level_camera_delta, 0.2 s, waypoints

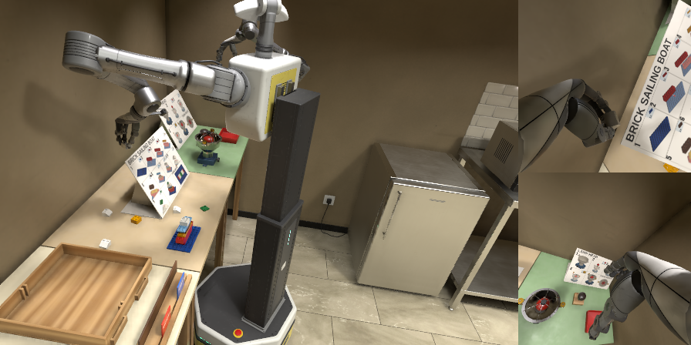R -132 378 1904, 0 100 0, -87 0 49, 104, tips 9 -10 133, 25 112 135, 7 113 135, -11 113 131. L -479 622 1270, -15 97 -20, 81 0 -58, 25, tips 15 -29 134, 26 -70 135, 7 -71 135, -12 -46 60. Base. Camera 951, 5 48 88, 99 -11 0

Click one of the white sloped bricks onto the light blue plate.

R500500500 L507500499499481500485t502467488i497517494m499517492 B500500500
